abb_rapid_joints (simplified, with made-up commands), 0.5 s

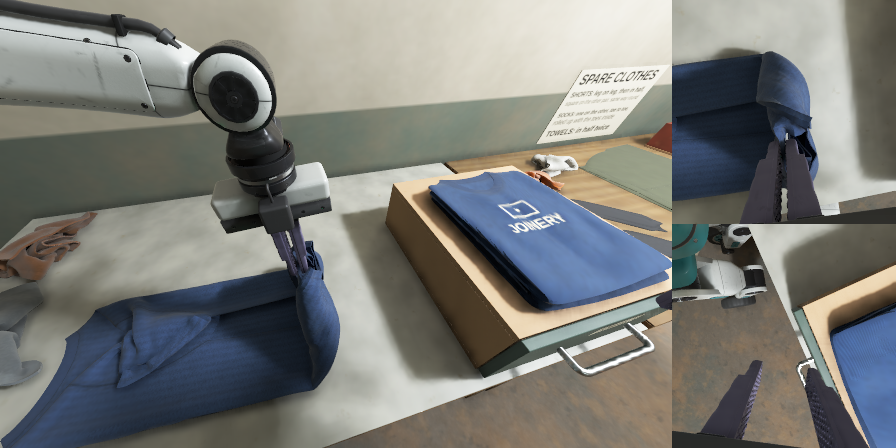R joints 170 80 -124 131 -49 115 -15, 232 -329 1087, 0 0 -100, 95 -31 0, 49. L joints 122 28 -106 112 116 -76 91, 379 63 987, 2 -8 -100, 24 -97 8, 6. Torso joints 316. Base. Head 0 43. Camera 153 0 1290, 73 0 -68, 0 -100 0
T_ROB_R: MoveAbsJ [169.7,80.1,-123.5,131.3,-48.9,115.0,-15.3], v10, fine, tool0;
T_ROB_R: g_MoveTo 48.7;
T_ROB_L: MoveAbsJ [121.9,28.1,-105.7,111.9,116.1,-75.8,91.4], v10, fine, tool0;
T_ROB_L: g_MoveTo 6.1;
Set_torso [316.2];
Set_base [0.0,0.0,0.0];
Set_head [0.0,43.1];

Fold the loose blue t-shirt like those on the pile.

T_ROB_R: MoveAbsJ [169.7,80.0,-123.5,131.3,-48.8,114.9,-15.3], v10, fine, tool0;
T_ROB_L: MoveAbsJ [124.1,36.3,-103.8,115.7,117.7,-78.0,88.6], v80, fine, tool0;
T_ROB_L: g_MoveTo 7.2;
Set_head [-0.2,43.1];
